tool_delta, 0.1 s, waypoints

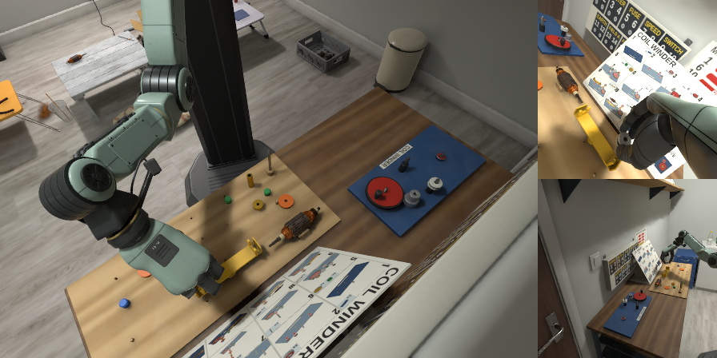R -159 554 151, 0 100 0, 84 0 -54, 21, tips 20 36 149, 31 77 150, 8 76 150, -13 50 68. Base. Camera 673, -4 84 54, 100 5 0

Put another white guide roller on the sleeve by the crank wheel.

R590545501500500500486t501512497i499494498m500494498r499501499 B500500500
